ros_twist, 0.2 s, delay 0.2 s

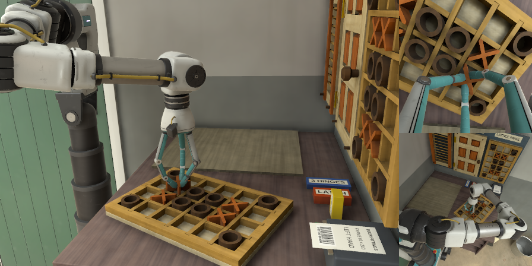R 416 -324 49, -3 1 -100, -89 46 3, 8, tips 0 -5 199, 12 6 199, -12 6 199. Base. Camera 599 -1120 458, -15 93 -32, 99 14 -4

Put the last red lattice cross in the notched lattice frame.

twist: {linear: {x: -0.001, y: 0.000, z: -0.020}, angular: {x: 0.00, y: 0.00, z: 0.00}}
gripper: {position: 0.011}
thumb: {thumb_x: 0.000, thumb_y: 0.032, thumb_z: -0.016}
index: {index_x: -0.041, index_y: -0.027, index_z: -0.023}
middle: {middle_x: 0.040, middle_y: -0.022, middle_z: -0.023}
cmd_vel: {linear: {x: 0.000, y: 0.000}, angular: {z: 0.00}}
